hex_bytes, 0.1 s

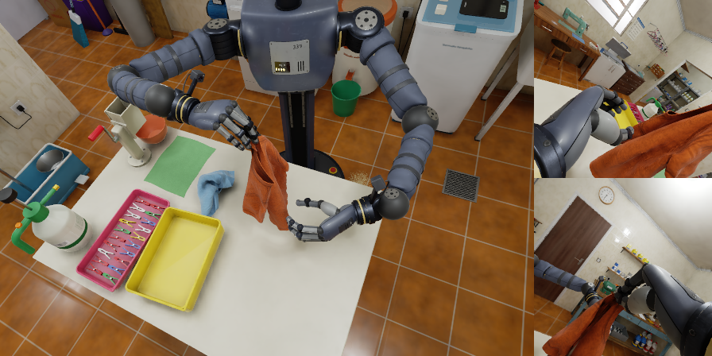R -95 523 439, 67 67 -32, 61 -74 -28, 0, tips 15 43 123, 22 48 125, 7 51 126, -13 47 121, -27 49 110. L -12 692 333, -86 17 48, 48 0 88, 36, tips 15 -23 124, 21 -74 125, 4 -74 125, -12 -72 122, -28 -74 109. Base. Camera 1879, -10 84 53, 99 12 0

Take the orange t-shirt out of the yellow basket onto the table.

800800800800800800FFF8008008008008008008008008008008008008008008008017E782E77A804819B928107877E38008517F18008327F1800800800800800800800800800
